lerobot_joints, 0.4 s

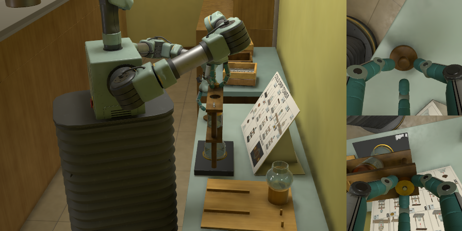R joints 114 8 -98 99 -97 100 -153, 418 41 295, 0 0 -100, 87 50 0, 25, tips 0 -20 147, 18 11 148, -19 11 147. L joints 69 54 -80 101 -136 103 59, 483 321 63, 0 0 -100, 71 71 0, 34, tips 0 25 146, 21 -13 146, -22 -13 147. Torso joints 326. Base. Camera -118 -1537 933, 20 88 -42, 97 -24 -4
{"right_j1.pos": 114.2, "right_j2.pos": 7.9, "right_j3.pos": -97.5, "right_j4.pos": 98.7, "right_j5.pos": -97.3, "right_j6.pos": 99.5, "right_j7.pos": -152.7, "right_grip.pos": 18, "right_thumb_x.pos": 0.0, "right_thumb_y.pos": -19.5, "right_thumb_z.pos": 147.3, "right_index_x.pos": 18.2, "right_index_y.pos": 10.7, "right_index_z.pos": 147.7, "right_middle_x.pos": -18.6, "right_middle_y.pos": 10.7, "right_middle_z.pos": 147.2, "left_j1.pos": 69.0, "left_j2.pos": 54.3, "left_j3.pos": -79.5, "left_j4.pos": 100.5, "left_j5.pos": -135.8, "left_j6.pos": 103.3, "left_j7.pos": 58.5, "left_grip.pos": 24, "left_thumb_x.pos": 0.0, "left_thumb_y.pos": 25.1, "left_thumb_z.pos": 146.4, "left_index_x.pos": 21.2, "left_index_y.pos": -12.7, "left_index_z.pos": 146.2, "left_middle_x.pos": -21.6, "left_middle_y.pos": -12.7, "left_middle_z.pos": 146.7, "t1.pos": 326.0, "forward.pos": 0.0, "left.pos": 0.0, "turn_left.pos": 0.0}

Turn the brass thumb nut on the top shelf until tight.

{"right_j1.pos": 114.0, "right_j2.pos": 7.8, "right_j3.pos": -97.4, "right_j4.pos": 98.6, "right_j5.pos": -97.5, "right_j6.pos": 99.8, "right_j7.pos": -146.8, "right_grip.pos": 5, "right_thumb_x.pos": 0.0, "right_thumb_y.pos": 3.0, "right_thumb_z.pos": 134.5, "right_index_x.pos": -12.2, "right_index_y.pos": -7.2, "right_index_z.pos": 127.1, "right_middle_x.pos": 11.2, "right_middle_y.pos": -5.8, "right_middle_z.pos": 127.6, "left_j1.pos": 69.0, "left_j2.pos": 54.3, "left_j3.pos": -79.5, "left_j4.pos": 100.6, "left_j5.pos": -135.8, "left_j6.pos": 103.3, "left_j7.pos": 58.5, "left_grip.pos": 24, "left_thumb_x.pos": 0.0, "left_thumb_y.pos": 25.1, "left_thumb_z.pos": 146.4, "left_index_x.pos": 21.4, "left_index_y.pos": -12.9, "left_index_z.pos": 146.3, "left_middle_x.pos": -21.6, "left_middle_y.pos": -12.6, "left_middle_z.pos": 146.3, "t1.pos": 326.0, "forward.pos": -0.2, "left.pos": -0.1, "turn_left.pos": 0.0}
